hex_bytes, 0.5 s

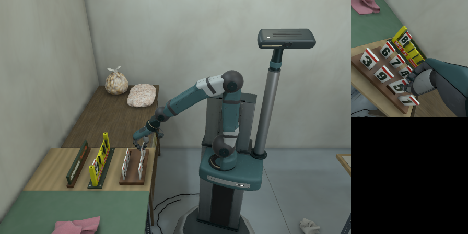R -184 849 1091, 0 99 12, -100 0 -2, 1, tips 15 39 125, 20 55 125, 4 55 126. Base. Camera 1803, -1 52 85, 100 1 0

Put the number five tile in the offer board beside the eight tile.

880ABE4DB7FE86C7E0FFF800800800800800800800800800800800800
